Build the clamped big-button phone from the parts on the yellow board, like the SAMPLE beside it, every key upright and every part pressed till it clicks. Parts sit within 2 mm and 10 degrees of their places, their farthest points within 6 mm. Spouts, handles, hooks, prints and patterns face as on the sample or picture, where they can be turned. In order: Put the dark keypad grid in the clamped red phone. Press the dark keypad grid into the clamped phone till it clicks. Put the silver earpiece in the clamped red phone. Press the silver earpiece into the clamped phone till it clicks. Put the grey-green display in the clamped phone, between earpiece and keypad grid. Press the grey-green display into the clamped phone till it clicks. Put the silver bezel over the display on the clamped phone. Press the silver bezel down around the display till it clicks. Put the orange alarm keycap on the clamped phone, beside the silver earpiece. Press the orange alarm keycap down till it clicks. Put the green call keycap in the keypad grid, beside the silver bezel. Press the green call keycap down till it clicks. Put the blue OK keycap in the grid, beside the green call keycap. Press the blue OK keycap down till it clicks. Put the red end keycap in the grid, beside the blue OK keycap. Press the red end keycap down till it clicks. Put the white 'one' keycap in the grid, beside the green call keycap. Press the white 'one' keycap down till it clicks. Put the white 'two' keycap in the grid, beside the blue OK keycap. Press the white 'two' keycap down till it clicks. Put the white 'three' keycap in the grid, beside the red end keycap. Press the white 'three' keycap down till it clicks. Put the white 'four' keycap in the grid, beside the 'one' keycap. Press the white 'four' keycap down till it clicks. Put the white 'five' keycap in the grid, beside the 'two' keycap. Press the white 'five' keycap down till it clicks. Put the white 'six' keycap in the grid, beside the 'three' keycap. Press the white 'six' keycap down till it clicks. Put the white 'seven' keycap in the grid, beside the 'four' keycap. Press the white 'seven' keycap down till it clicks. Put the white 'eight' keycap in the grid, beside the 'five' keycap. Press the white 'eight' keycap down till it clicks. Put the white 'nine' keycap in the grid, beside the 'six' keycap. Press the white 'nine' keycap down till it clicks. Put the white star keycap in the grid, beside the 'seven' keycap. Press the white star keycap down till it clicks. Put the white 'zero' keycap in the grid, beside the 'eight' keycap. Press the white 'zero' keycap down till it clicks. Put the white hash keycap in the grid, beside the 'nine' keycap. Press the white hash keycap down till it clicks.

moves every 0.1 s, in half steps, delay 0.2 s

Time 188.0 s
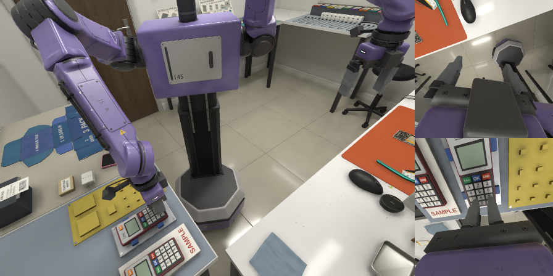C542 R457632322500600500442500581020e419517365 L609578378500600500401500489094e537490407

hold
hold
hold
R500522500
R496502500504500498540
R483476502504500498540
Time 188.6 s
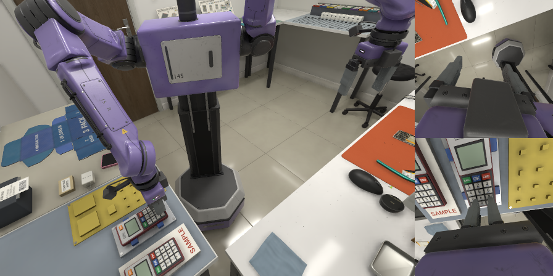C542 R457632322499600499442501581020e420517365 L609578379500600500401500489094e537490407

R465448506501500497540e466458530
R449418492496500496540
R420406510500500500533
R396400520500500500500
R382400527
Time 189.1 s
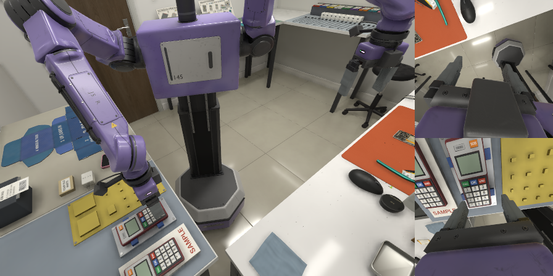C542 R451624322500600500442500581094e412509371 L609578377500600500401500489094e537490407

R375408526
R376414523
R385426521
R398436519e445478574
R419450517
